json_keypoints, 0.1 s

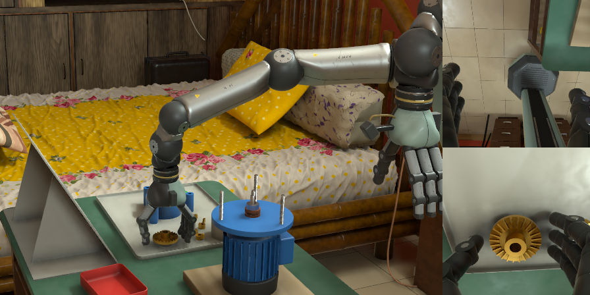R 675 -387 27, 0 -2 -100, -100 -4 0, 80, tips 0 -50 145, 23 47 147, 0 48 147, -23 47 147. L 449 213 338, 0 0 -100, 0 -100 0, 126, tips 0 76 145, 23 -74 147, 0 -74 147, -23 -74 147. Base. Camera 1162 1165 781, -36 -88 -31, -93 37 2
{"right": {"points": [675.9, -384.9, 146.6, 725.3, -385.1, 26.4, 625.6, -388.9, 26.8], "thumb": [0.0, -49.9, 145.0], "index": [23.0, 46.9, 146.5], "middle": [0.0, 47.6, 146.9], "ring": [-23.0, 47.1, 146.7]}, "left": {"points": [448.9, 212.6, 458.5, 448.6, 139.6, 338.5, 448.5, 285.7, 338.5], "thumb": [0.0, 75.7, 144.9], "index": [23.0, -74.0, 146.6], "middle": [0.0, -74.0, 146.6], "ring": [-23.0, -74.0, 146.6]}, "base": [0.0, 0.0, 0.000]}

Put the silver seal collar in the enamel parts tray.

{"right": {"points": [675.7, -384.1, 156.3, 724.6, -384.3, 36.1, 625.9, -388.1, 36.6], "thumb": [0.0, -49.5, 145.0], "index": [23.0, 46.6, 147.1], "middle": [0.0, 47.4, 146.9], "ring": [-23.0, 47.8, 146.6]}, "left": {"points": [448.8, 212.7, 458.5, 448.5, 139.6, 338.6, 448.4, 285.7, 338.5]}, "base": [0.1, 0.1, 0.000]}
